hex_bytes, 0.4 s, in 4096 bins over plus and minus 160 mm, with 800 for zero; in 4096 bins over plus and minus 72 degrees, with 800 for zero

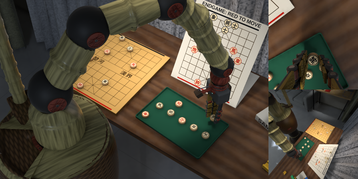R 267 1375 1080, 1 100 0, 37 0 -93, 28. Base. Camera 1449, -2 75 67, 100 3 0

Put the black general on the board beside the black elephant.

7443A85C88027F6813FFF800800800
